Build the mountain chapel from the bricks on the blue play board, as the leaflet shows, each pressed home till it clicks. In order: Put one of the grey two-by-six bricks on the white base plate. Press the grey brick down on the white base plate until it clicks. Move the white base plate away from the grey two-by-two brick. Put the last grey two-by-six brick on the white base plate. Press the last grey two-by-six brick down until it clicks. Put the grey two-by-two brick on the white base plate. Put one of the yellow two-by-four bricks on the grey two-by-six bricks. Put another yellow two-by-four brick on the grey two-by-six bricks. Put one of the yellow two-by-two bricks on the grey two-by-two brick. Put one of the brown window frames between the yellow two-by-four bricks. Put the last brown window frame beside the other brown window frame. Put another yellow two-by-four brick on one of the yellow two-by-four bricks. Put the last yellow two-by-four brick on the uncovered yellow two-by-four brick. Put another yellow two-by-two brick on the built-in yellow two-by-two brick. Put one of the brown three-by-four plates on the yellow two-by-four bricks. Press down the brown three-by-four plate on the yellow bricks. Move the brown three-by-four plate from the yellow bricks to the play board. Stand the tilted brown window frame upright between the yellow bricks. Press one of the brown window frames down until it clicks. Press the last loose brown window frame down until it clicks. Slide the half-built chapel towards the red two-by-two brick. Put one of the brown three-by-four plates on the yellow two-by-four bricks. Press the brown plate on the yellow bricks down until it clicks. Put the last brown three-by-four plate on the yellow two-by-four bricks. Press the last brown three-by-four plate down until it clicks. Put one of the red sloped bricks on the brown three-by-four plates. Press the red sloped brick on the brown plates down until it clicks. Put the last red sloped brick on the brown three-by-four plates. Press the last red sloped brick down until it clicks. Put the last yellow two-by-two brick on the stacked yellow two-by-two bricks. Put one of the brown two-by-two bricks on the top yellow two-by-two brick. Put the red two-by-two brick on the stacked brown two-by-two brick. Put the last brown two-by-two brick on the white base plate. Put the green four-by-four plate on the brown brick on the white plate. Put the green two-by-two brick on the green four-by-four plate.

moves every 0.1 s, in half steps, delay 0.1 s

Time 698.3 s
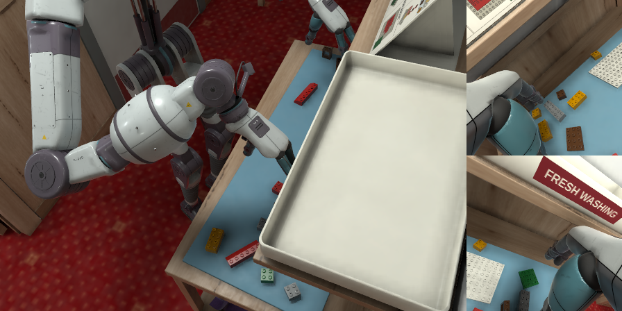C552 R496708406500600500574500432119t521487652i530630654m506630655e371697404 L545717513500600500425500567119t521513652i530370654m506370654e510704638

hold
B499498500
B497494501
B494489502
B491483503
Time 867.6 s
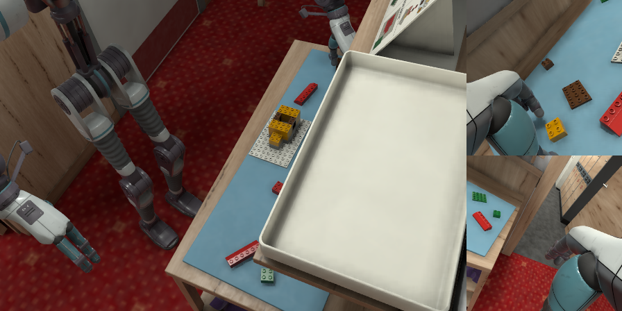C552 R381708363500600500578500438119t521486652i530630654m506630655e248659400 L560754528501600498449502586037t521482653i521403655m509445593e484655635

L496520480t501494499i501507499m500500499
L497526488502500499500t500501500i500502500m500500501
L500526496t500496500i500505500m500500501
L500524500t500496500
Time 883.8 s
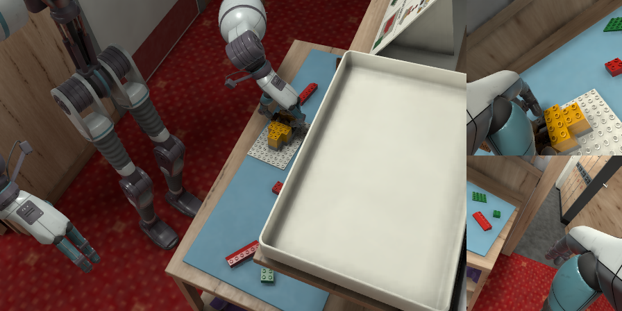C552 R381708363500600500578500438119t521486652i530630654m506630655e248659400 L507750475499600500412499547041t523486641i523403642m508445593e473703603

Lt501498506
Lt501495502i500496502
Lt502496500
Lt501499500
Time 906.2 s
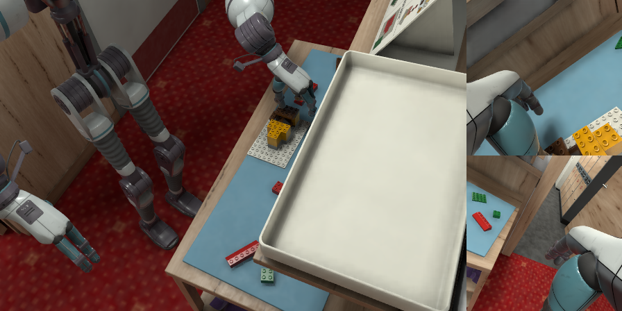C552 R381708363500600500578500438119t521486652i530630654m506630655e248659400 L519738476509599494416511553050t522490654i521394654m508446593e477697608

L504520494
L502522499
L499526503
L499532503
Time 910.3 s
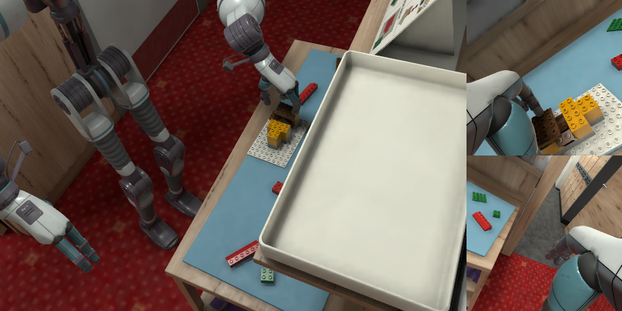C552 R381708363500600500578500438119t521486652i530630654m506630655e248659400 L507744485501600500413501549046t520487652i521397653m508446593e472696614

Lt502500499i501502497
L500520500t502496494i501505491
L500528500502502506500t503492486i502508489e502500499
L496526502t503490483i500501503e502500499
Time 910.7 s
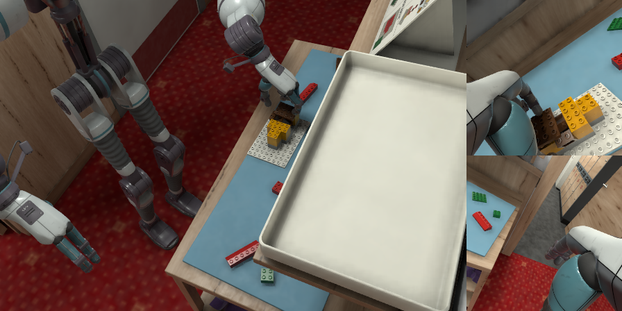C552 R381708363500600500578500438119t521486652i530630654m506630655e248659400 L507745485501600500413501549043t522484649i521397647m508446593e472697614

L494522502t502491487e500502500
L492522501502500504500t501491494
Lt500496498
L496530502t500496500
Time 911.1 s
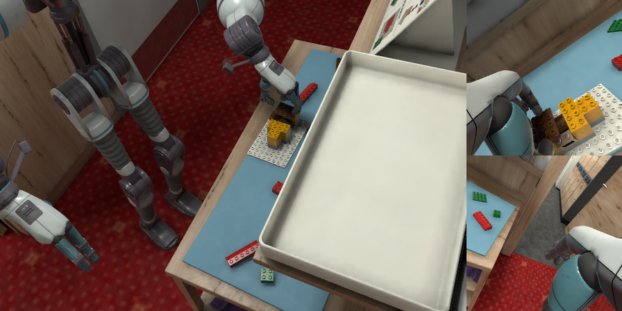C552 R381708363500600500578500438119t521486652i530630654m506630655e248659400 L507745485503600498413503549031t524472634i521397650m508446593e472696615

Lt500502502i501503500
Lt499502503i501509500m500500498
Lt500497501i502516499m500501496
Lt500489498i503524497
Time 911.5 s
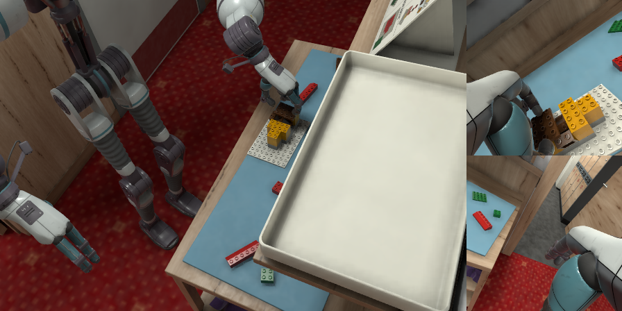C552 R381709363500600500578500438119t521486652i530630654m506630655e248659400 L507745485503600498413504549030t524473636i521398649m508446592e472696615

Lt501488497i503525497m500500496
Lm500500496
Lm500500496
Lt500499500m500500496
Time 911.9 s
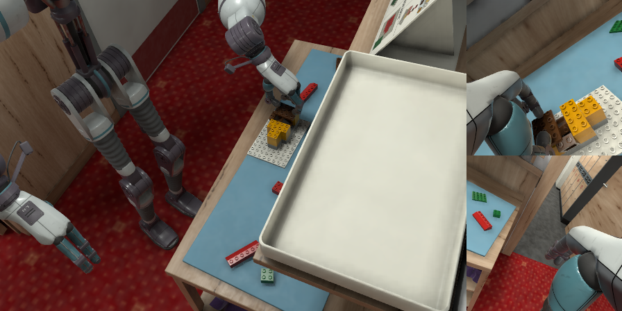C552 R381709363500600500578500438119t521486652i530630654m506630655e248659400 L509745484503600498413504549015t525461633i522403649m508446587e472696614

Lt501496496i505522486m500500496
Lm500500496
Li503515489m500500496
Lt499507502i500497497m500500504
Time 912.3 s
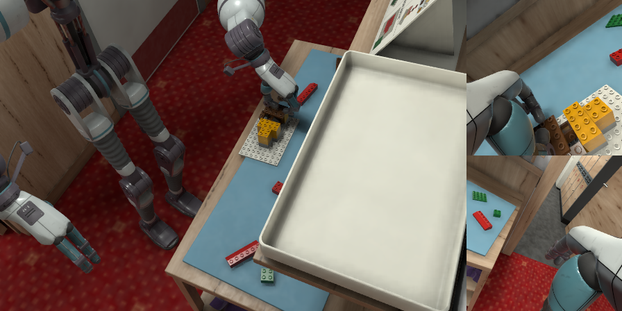C552 R381709363500600500578500438119t521486652i530630654m506630655e248659400 L507748485500600499413501549003t525457629i526422637m508446582e472697615

Lt498513504i499492498m500499512
Lt498514505i499492499
Lt499511504i500497500
L500502500t500512503i500497500
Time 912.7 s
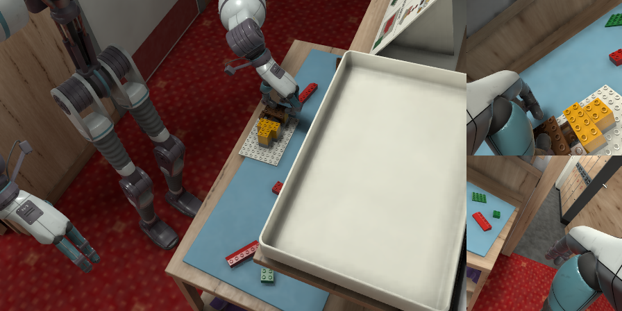C552 R381708363500600500578500438119t521486652i530630654m506630655e248659400 L507748485499600500413499550016t524466632i525415635m508446592e472697614

L502498499t500515502i499495500
L502494499t500518503i499492502
L504490498t498513507i498491507
L504486498t496508511i497491511
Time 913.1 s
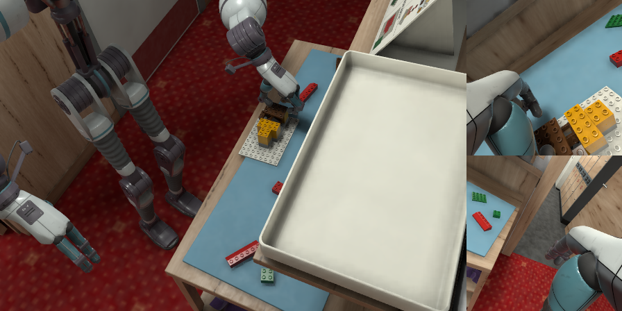C552 R381708363500600500578500438119t521486652i530630654m506630655e248659400 L507746485499600500413499550039t523485637i524407638m508445593e473697613

L501486497t497499508
L500484500t502498505i499497504
L500478500t501497501
L507470506t500497500
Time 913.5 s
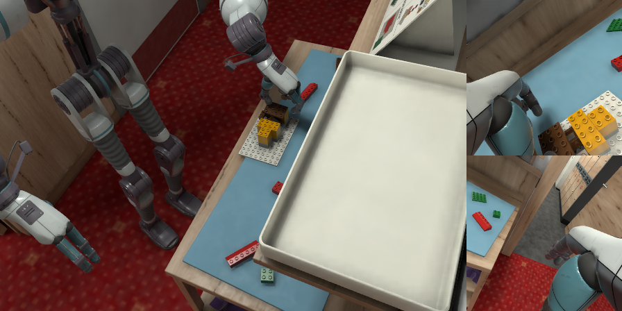C552 R381708363500600500578500438119t521486652i530630654m506630655e248659400 L508742484499600500413499550042t522485645i522401646m508445593e474696613

L513468514501500502500t499499499
L514470518
L513476514
L506486508
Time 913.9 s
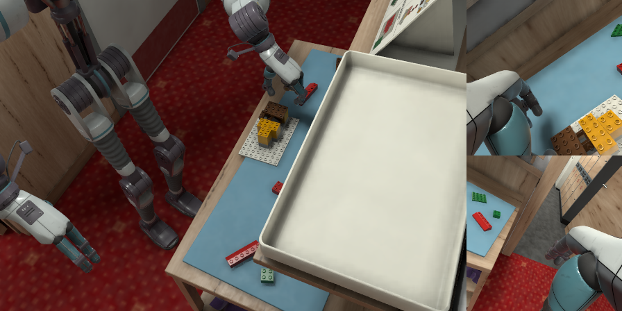C552 R381708363500600500578500438119t521486652i530630654m506630655e248659400 L510735487498600500413498550040t522483645i522401646m508445593e476692615

hold
L500500500
hold
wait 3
L500500500
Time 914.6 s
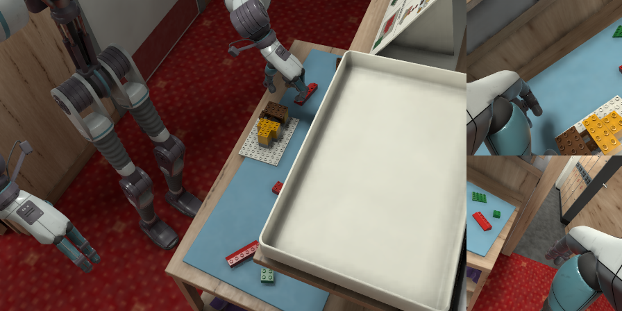C552 R381708363500600500578500438119t521486652i530630654m506630655e248659400 L511734488498600500413498550040t522483645i522401646m508445593e477691616

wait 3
Lt500500501i500499501
Lt501505504i499493505
Lt504515508i499483508
Lt499524507i499478506
Lt497523503i501482502
Lt498515500
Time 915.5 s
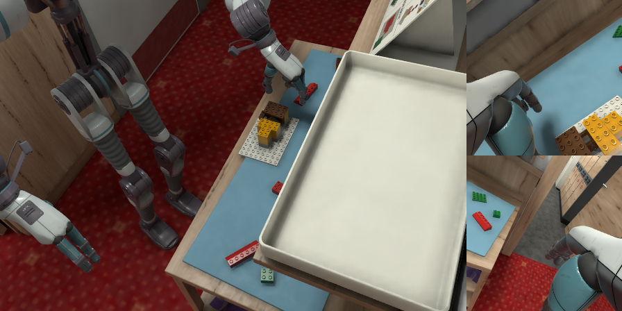C552 R381708363500600500578500438119t521486652i530630654m506630655e248659400 L511734488498600500413498550064t524499653i521383654m508445593e477691616

Lt500507499i501494499
hold
hold
hold
